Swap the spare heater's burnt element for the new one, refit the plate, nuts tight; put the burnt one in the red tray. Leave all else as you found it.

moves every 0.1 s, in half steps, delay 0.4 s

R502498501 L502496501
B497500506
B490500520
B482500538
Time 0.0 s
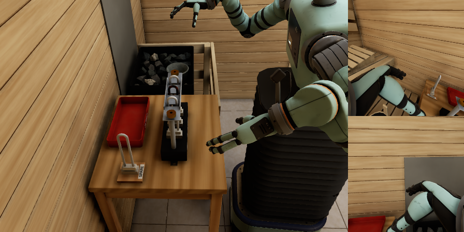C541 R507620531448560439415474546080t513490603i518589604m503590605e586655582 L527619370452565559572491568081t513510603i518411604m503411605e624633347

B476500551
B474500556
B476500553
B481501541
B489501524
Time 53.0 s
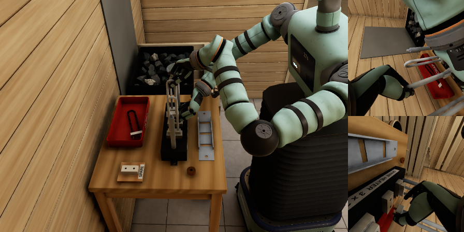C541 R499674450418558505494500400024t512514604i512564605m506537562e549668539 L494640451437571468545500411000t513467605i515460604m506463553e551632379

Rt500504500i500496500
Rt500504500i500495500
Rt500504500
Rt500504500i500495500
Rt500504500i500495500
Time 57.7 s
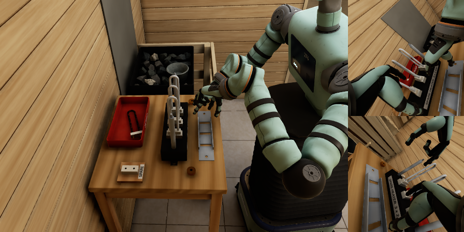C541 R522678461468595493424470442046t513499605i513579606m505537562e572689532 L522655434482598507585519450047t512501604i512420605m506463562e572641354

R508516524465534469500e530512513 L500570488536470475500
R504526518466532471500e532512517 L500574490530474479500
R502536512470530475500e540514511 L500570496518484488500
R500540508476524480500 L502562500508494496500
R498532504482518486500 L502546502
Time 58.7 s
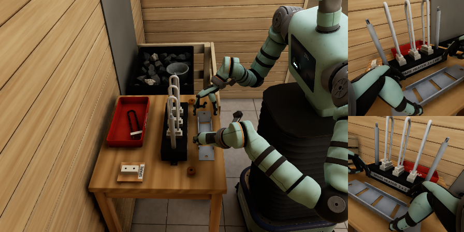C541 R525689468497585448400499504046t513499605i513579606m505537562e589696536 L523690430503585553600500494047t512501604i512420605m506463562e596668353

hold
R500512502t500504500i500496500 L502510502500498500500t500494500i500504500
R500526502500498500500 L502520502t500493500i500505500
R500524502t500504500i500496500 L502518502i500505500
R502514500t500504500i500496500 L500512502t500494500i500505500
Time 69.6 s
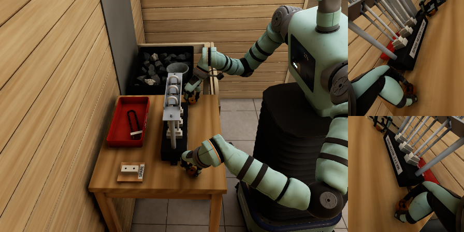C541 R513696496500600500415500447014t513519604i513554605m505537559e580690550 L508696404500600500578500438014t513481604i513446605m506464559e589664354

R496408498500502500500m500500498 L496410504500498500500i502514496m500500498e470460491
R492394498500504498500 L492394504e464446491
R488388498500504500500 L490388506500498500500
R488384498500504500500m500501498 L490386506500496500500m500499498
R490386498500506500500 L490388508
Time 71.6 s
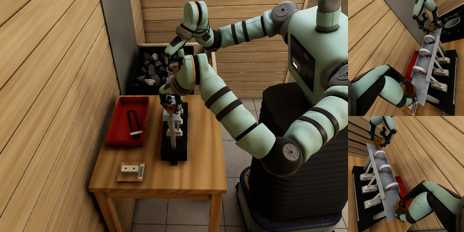C541 R497643480501600500410501456015t513519605i513554605m505538552e539648541 L494643422500600500582500443014t513481604i513446606m506462553e560632364

R504506498 L500504500
R504508500 L502508500
R502506502 L504508500
R502504502 L504504502
R502502500 L502502502
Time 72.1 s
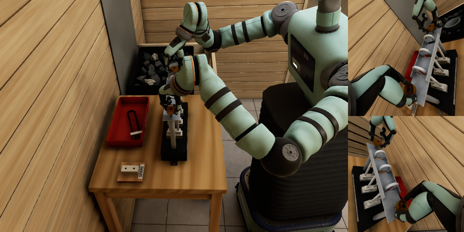C541 R496644479501600500410501456015t513519605i513554605m505538552e539649540 L494644423500600500582500443014t513481604i513446606m506462553e560633364

R502502500
hold
hold
R500498498500508500500t501511497i501490497 L496500498500486500500t500489498i501511497
R494498494500514500500t500504499i500497499 L490498496500474500500t500496499i500504499
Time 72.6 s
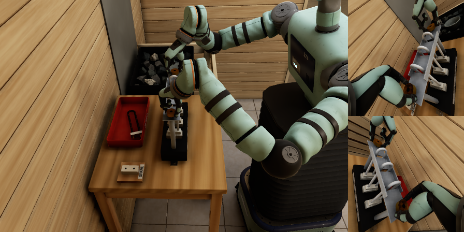C541 R497646479501600500410501456015t513518605i513554605m505538552e540651540 L494646423500600500582500443014t513481605i513446606m506462553e561634364

R486498484500510500500t501500500i500501500 L480498492500470500500t500499500i500499500
R480498476t501500500i500503500 L470498489500470500500t500499500i500497500
R470498475t502503500i500504501 L462500495500470500500t500498499i500496500
R462500483t501506499i500504500e497502466 L460498505500470500500t500496499i500496500
R466500501t498506499i500508500m500500502 L472498516500470500500t502498499i500492500m500500502
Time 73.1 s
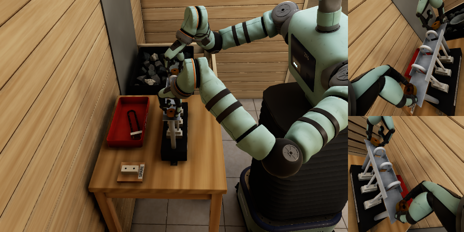C541 R496646479501600500408501461016t511516604i513553605m505538552e539650540 L493646423500600500587500451016t513483605i513447605m506462552e560633364

R478498520t495502499i500510500m500499505 L488496526500472502500t505501500i500489500m500501505
R491496530t493499500 L503492530500482502500
R503496532t492497500i500505500m500500505 L517494530t509504501m499500505
R513496532500500502500t491493500m500500505 L526494526t511508501i500499500m499500505
R524496526t491489500m500500505 L534496519t512513501
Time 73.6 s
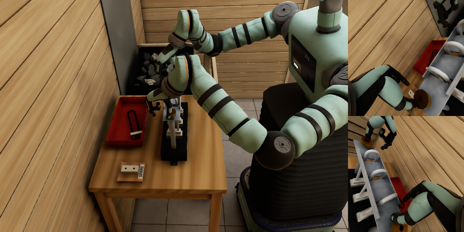C541 R489647473502600500407502463024t518512604i513558605m505538552e538649533 L484647421501600500597499478024t509488604i513442605m506463553e556630369

R532496515t495486500 L536498505t509518501m500500503
R532496501t499487500 L530498489t503518500
R524496488t502493500 L518498478t498506500e508510490
R516498482t504502501 L504500474t495496500
R508498480t505506501 L496498476t494492500
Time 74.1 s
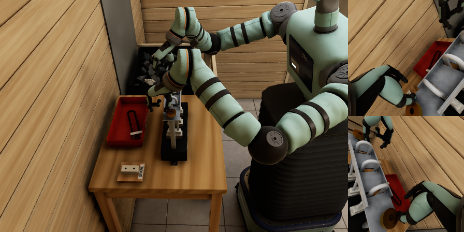C541 R488647480501600500407501463022t509517603i513567605m505537561e538650537 L486647427501600500599499485020t516481604i513433605m505463561e555629370

R504498478t504507501 L492496480
R496498478t505509500 L484496486t496492500
R486498480t505510500 L478498490t496491500
R478498488t504512500 L474498500t497489500
R474498500t501512500e500504484 L476498514t500488500
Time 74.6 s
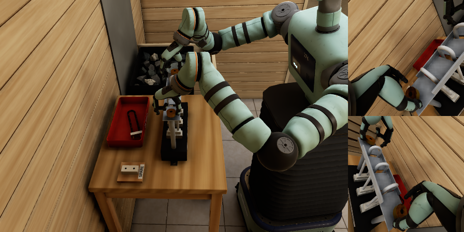C541 R494647477501600500407501463034t509505604i513567605m505537562e539650538 L490647422500600500599500485033t517494604i513434605m505463562e558630366

R478498514 L486498524t502489500
R486496522t497504499 L495496530t504492500
R493496528t496501500 L505494532t506496500
R501496530t494498500 L513496528t507500500
R511496528t494495500 L522496522t507504501
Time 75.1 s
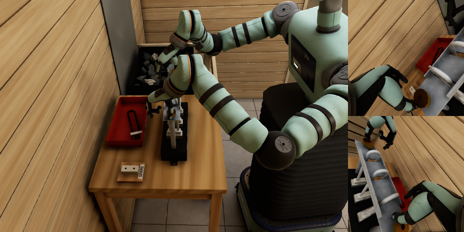C541 R490647473501600500407501463025t517514605i513567605m505537562e538649533 L485647420501600500599499485028t508489604i513434605m505463562e557630368

R520498522t494491501 L528496514t507509501
R528498512t496488501 L530498503t505512502
R532498503t498485501 L528498490t502514501
R528496490t501486501 L522498480t498514501
R522496480t503489500 L512498474t495511500
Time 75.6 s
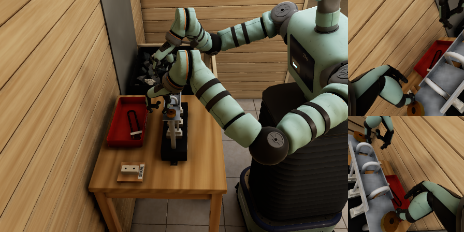C541 R487647479501600500407501463016t514523603i513567605m505537562e538650536 L485647426501600500599500485015t512476603i513434605m505463562e555630371

R514496474t506494500 L500496472t494507500
R504498474t505499500e496504474 L490498476t493503500
R494498478t505503501e498504472 L482500484t495499500
R486498484t503504501 L478498492t496496500
R482498492t502507501 L480496504t498494500
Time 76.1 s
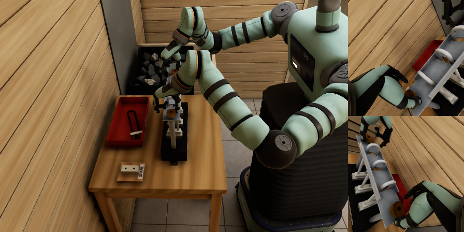C541 R493647479500600500407500463032t508507604i513567605m505537562e539650539 L491647424500600500599500485031t519492605i513434605m505463562e558630366

R480498502t500510500 L482498514t500492500
R480498512t498511500 L488498522t503492500
R482498520t496511500 L494496528t505493500
R489498528t493509499 L503496532t507493501
R499498534t491505499 L513496534t510495501
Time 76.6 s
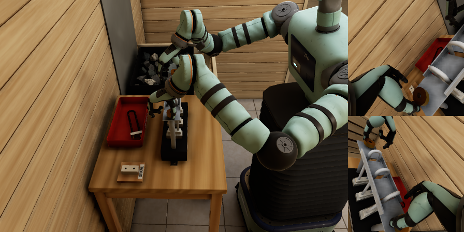C541 R491647473501600500407501463036t516503605i513567605m505537562e538650533 L486647420500600500599500485034t509495604i513434605m505463562e557630367

R509498534t490500499 L523498530t512500501
R520498526t490494500 L530498521t513507502
R528496514t493490501 L532498505t510512502
R532496503t497489501 L530498489t505514501
R528496488t500490501 L520498478t501512500
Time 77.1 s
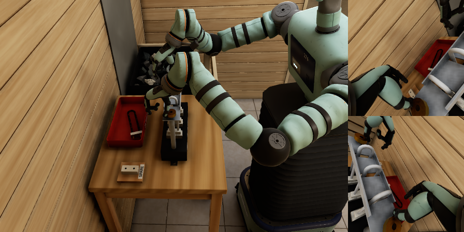C541 R487647477501600500407501463018t518521603i513567605m505537562e538649535 L484647424501600500599500485018t505479603i513434605m505463562e555630371

R520496480t503493501 L508498474t497506500
R510498478t506495501e498504480 L498498476t494502500
R504498474t508499501 L490498478t493498500
R496496476t509502501 L484498482t492496500
R486498480t509506501 L478498488t492492500
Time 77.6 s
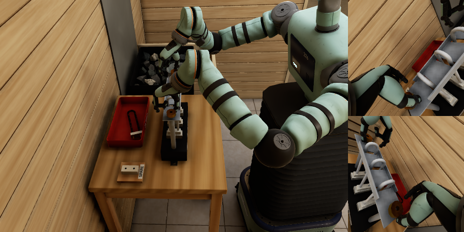C541 R493647480500600500407500463026t505513604i513567605m505537562e539650539 L490647425500600500599500485028t520489605i513434605m505463562e557630367

R478498488t506509500 L476498500t495489500e486508522
R474498500t503511500 L478498512t498488500
R480498512t500509500 L486498524t501490500
R486496522t497507500 L495496530t503494500
R493496528t495505500 L505494530t506496500
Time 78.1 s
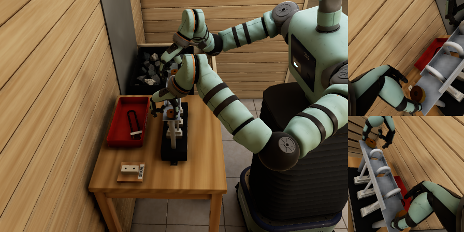C541 R493647474501600500407501463036t513503605i513567605m505537562e538650534 L488647420500600500599500485035t512496604i513434605m505463562e558630366

R501496530t493501499 L513496530t508500500
R509498528t491497500 L522496524t508504500
R520498524t491493500 L530498517t508508501
R528498514t493489501 L532498503t506512502
R532496503t497486501 L528498490t503515502
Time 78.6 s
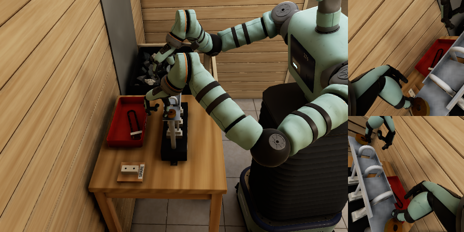C541 R487647476501600500407501463021t520518604i513567605m505537562e538649534 L484647423500600500599500485019t507480604i513434605m505463562e555631371

R528496490t500487501e504510496 L520498478t499515501
R522498480t503490500 L510498474t497512500
R514498474t505494500 L500498472t494508500
R504496474t507498501 L492498474t492504500
R494498478t506502501 L484498482t493499500
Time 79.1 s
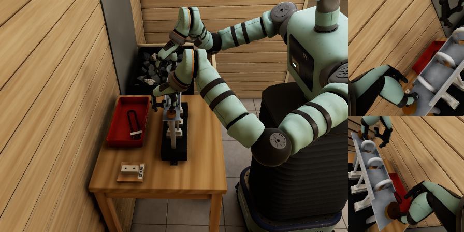C541 R491647481501600500407500463023t507516604i513567605m505537562e539650539 L489647426500600500599500485022t518483604i513434605m505463562e556631369

R486498482t506505501 L478498492t495496500
R482498490t503508500 L478498504t497495500
R478498502t501509500 L482496514t500493500
R480496512t498509500 L488496522t502492500
R486496520t496507500 L495496528t505493501
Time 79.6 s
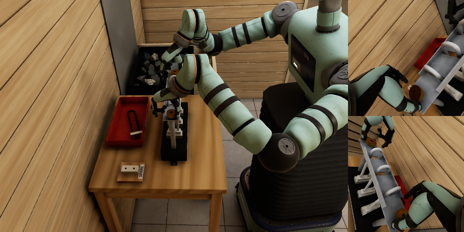C541 R493647475501600500407501463036t512503604i513567605m505537562e539650535 L489647420500600500599500485035t513496604i513434605m505463562e558631366

R491496528t494506500 L505496530t508493501
R499496534t492503500 L513498532t511495501
R509498532t491499500 L523498528t513500501
R522498526t491495500 L530498521t513506502
R530498515t494490500e506514508 L532500505t510512502
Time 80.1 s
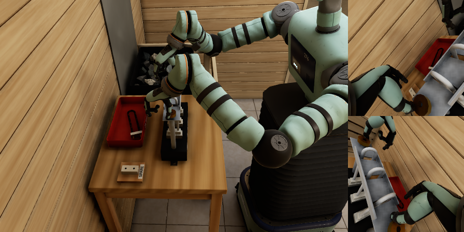C541 R488647474501600500407501463026t519513605i513567605m505537562e538649533 L484647422500600500599500485028t504489603i513434605m505463562e555631370

R534496503t497488500 L532500489t505513501
R540496493t500489500 L532498475t500510500
R542498491t503491501 L532498473t495504500
R528500496t505496501 L522498482t494500500
R512498500t504501501 L508498496t495498500
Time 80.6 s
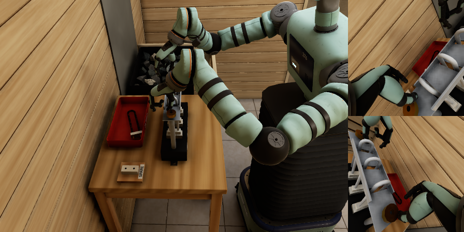C541 R490647481501600500407501463019t508520604i513567605m505537562e539651538 L488647427500600500599500485020t518481604i513434605m505463562e556630369

Rt503504500
hold
R500496500 L500496502
R490496496 L490494504
R482496490 L478494504
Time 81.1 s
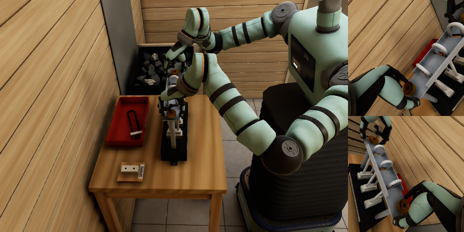C541 R497648479500600500407500463031t511508604i513567605m505537562e540651541 L494647422500600500599500485028t514489605i513434605m505463562e560631364

R486496484 L478496496
R494496480 L484498486
R492498478t502506500e498504472 L482498484t499494500
R484498480t502508500 L476498488t498491499
R478498488t501511500 L474500500t499488499
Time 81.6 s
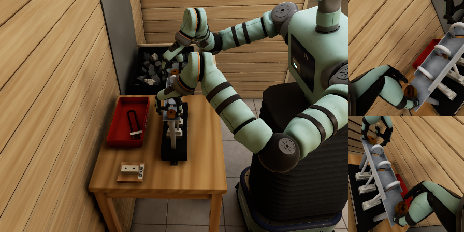C541 R495647478501600500407501463029t512510604i513567605m505537562e539651539 L491647423500600500599500485029t513490605i513434605m505463562e558630366

R476500502t500512500 L478500514t501487499
R478498514t498510500 L486496524t504489500
R484496524 L493494530t506492500
R485496534t495503499 L505496532
R487496540t494500500 L515496528t507500501
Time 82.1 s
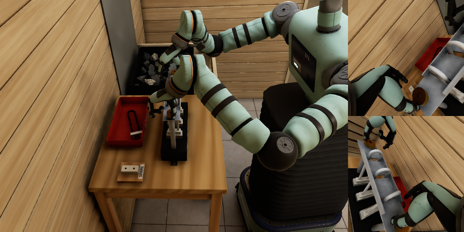C541 R491647473501600500407501463031t515508604i513567605m505537562e538650533 L486647420500600500599500485032t509493604i513434605m505463562e557631367

R505496540t494496500 L524496520t507504501e498510506
R527496532t499495500 L528498510t505507501
R540496517t501495500 L528498498t503509501
R546496503t502496500e506510512 L524498488t500510501
R542496485 L516498480t498508501
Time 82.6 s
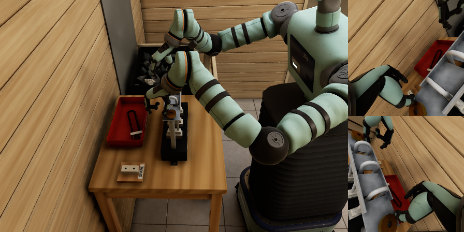C541 R485648479501600500407501463020t513519604i513567605m505537562e538650535 L484647426501600500599500485017t512478603i513434605m505463562e555630371

R532498475 L508498476t496508501
R518498480 L500498474t493506500
R508496492 L490498474t491502500
L482498480t491498499
L478498490t492494499
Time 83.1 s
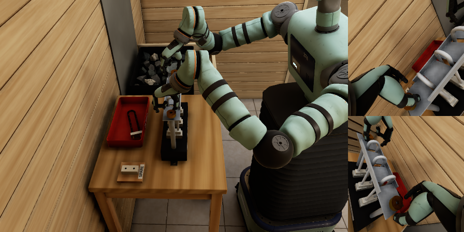C541 R495647482500600500407500463026t513513604i513567605m505537562e540652541 L490647425500600500599500485025t520486605i513434605m505463562e557631368

L478498504t495491499
L478496514t498489500
L478496522t502490500
L477496530t506490501
L495496538t507494501
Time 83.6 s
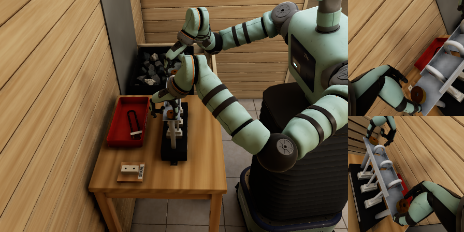C541 R497647479501600500407501463027t513513604i513567605m505537562e540651540 L487648420500600500599500485036t510497604i513434605m505463562e558632367

L517496538t506499501
L534496529t503503500
L542494515t501504500
L544496497
L540498481
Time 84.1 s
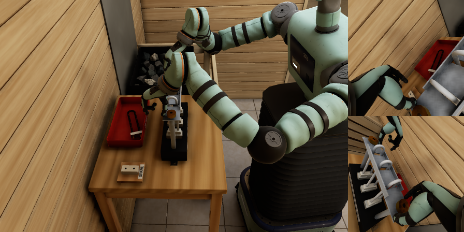C541 R497648480501600500407501463027t513513604i513567605m505537562e540651540 L482648426501600500599499485023t510484604i513434605m505463562e554631373

L529498468
L517498464
L508498476
L504496492
hold
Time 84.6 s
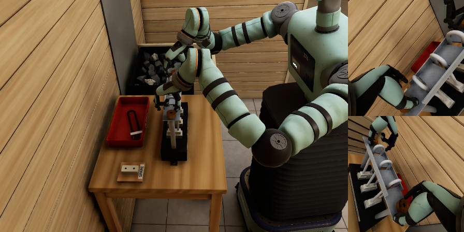C541 R497647480501600500407501463027t513513604i513567605m505537562e540651540 L492648428500600500599500485026t513487604i513434605m505463562e556631368

hold
R504498500500462500500t500505500i500495500 L502496500500476500500t500495500i499505500
R504498498500424500500e512530486 L502496500500452500500
R502496500498414500500t500505500i500495500 L502496502498448500500t500495500i500505500
R502496502498420500500t500504500i500495500e502510482 L502496502498452500500t500496500i500505500
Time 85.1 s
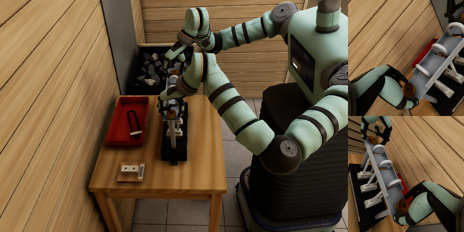C541 R497648480501600500407501463027t513513604i513567605m505537562e540651540 L494648422500600500599500485027t512488604i513434605m505463562e560631364

R504498502500440502500t500503500i500496500 L502496500500464500500t500496500i500505500
R504498500500462502500t500503500i500496500 L504496498500476502500t500496500i500505500
R502496500500482500500t500498500i500496500 L504496500500488502500t500501500i500505500
Ri500496500 L502496500t501500500i500502500
R502496500t499501500i500499500 Lt501493498i501507498
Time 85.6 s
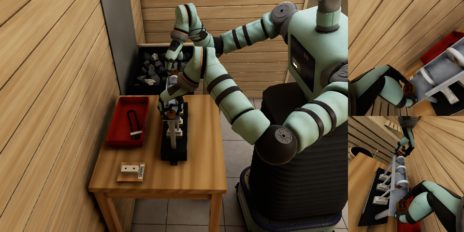C541 R497647479501600500444500417019t513518604i513561605m505537562e541655538 L494648422500600500598500522019t513482604i513439605m505463562e556625367

Rt500507499i501495499m500500499 Lt501486497i502513496m500500497
Rt500510498i501493498m500500497 Lt501481495i502517494
R502496502500506502500 L504496502500506500500i502516495
R502496500500540500500i500492498m500500497e504506500 L504496502500540498500i503517495m500500497e510536490
R502496500502574500500t500509499m500500497 L504496502500576498500
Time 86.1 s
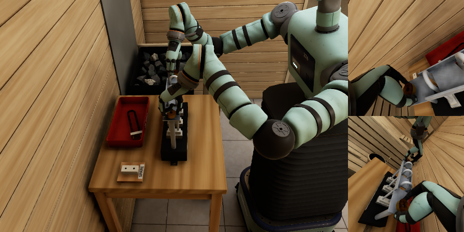C541 R497648479501600500459500409017t513517604i513557605m505537562e541655537 L494648422500600500595500532015t513481604i513444605m505463562e556623369

R502496502502590500500t501510499i501491498e498492512 L502496500500590500500m500500497
R502496502500592500500t501512498i501490498m500500497 L502496502500594502500
R502496502498592500500t502513497i502488497e484462508 L502496502500594502500m500500498
R502496502498592502500t503515496i502486495m500500498e474422520 L502498502500594500500
R502496502500592502500t503516496i502484495m500500498e468372527 L504496504500594500500m500500498
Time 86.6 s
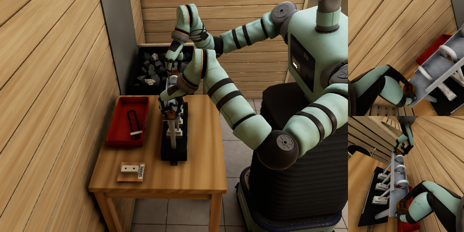C541 R497648479501600501428501430015t512519604i513556605m505537558e541655539 L494648422501600500600499494013t513479604i514444605m505463557e558629366

R502496506500588500500m500500498e474346516 L504496504500588500500
R502494510498556500500t503515496i501484495 L504496502500556502500
R504494510498520498500i501485495m500501499 Lt495484495i502517494m500499499
L504496504498504500500
Lt493485496m500499499
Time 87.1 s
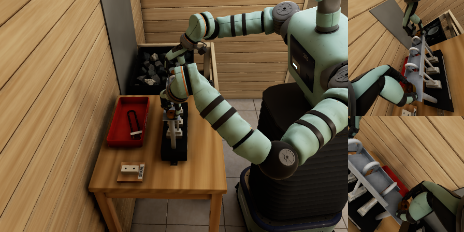C541 R497648479500600500400500510012t512521604i514555605m505537554e536636544 L494648422501600500559500419012t517479604i513444605m505463554e560637365

R504496502500500500500
hold
Lt492485495
hold
hold
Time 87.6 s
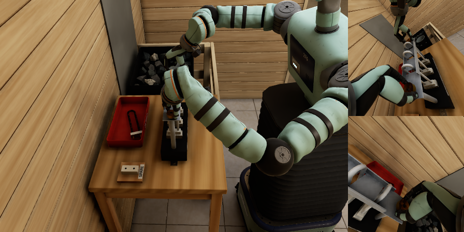C541 R497648480500600500404500526014t514520604i514555605m505538553e534623545 L494648422500600500545500411013t518478604i512444605m505462553e558637368

L504496504
Lt491484495
hold
hold
Rt501508498i500492498
R504494502t499500500i500499500
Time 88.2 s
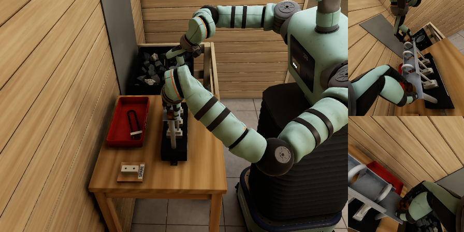C541 R497648479499600500404500526014t514520604i514555605m505538553e534623545 L494648423500600500546500411013t517479604i512444605m505462553e558637368

Rt500499500i500501500
Rt500499500i500501500
Rt500498500i500502500 Lt491484495i504518494
R504496502500492498500t500497500i500502500
R504498500500454498500t500496500i500505500m500499503
R504500500498414500500m500500505
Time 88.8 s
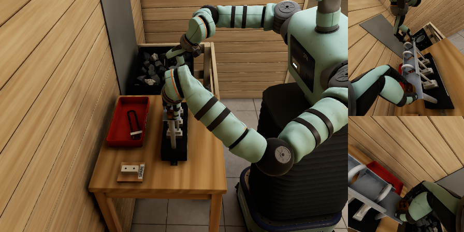C541 R497647480500600500404500526016t513519605i514557605m505538553e534623545 L494648423500600500546500411013t516479604i512444605m505462553e558637368

R502502502498396500500i499504500m500500505 Li500515495
R500500502500394500500m500500505
R498498500500400502500i499501500m500499504
R500498498500410502500m500499504e510538492
R500500498500426500500
